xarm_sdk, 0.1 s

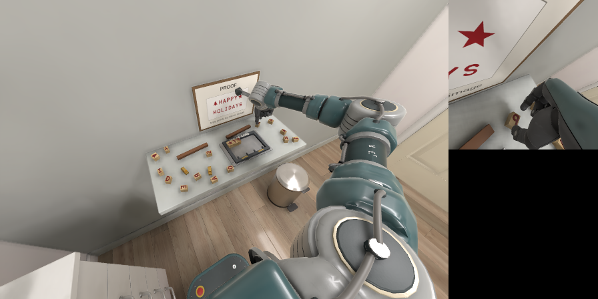R 567 -497 893, 0 0 -100, 48 -88 0, 17, tips 15 25 124, 15 69 125, 7 44 74, -10 40 66, -21 39 60. Camera 120 -43 1383, 56 -31 -77, -49 -87 0
arm.set_servo_cartesian([567.1, -497.4, 892.9, -180.0, 0.2, 28.9])
arm.set_gripper_position(147)
arm.move_thumb(14.6, 24.8, 124.0)
arm.move_index(14.9, 69.2, 124.9)
arm.move_middle(6.5, 43.7, 74.5)
arm.move_ring(-10.1, 40.5, 66.2)
arm.move_little(-21.2, 38.9, 59.6)

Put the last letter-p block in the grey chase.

arm.set_servo_cartesian([567.0, -495.9, 879.4, -179.9, 0.2, 29.8])
arm.set_gripper_position(152)
arm.move_thumb(14.8, 24.1, 124.0)
arm.move_index(14.5, 69.8, 124.9)
arm.move_middle(6.5, 43.6, 74.6)
arm.move_ring(-10.1, 40.5, 65.7)
arm.move_little(-21.0, 38.8, 59.7)
